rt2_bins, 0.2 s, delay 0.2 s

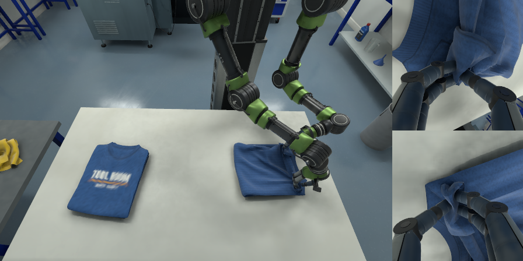R 596 146 855, 4 -17 -99, -30 -94 15, 2, tips 0 -16 144, 12 4 147, -12 4 147. L 406 166 859, 1 -54 -84, 12 -84 54, 0, tips 0 10 144, 12 -8 145, -12 -5 146. Base. Camera 842 -340 1677, -58 6 -81, 10 99 0

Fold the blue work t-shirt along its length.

0 128 129 126 127 128 128 255 128 128 128 128 128 128 128 128 128 128 129 127 128 128 128 255 128 128 128 128 128 128 128 128 128 128 128 128
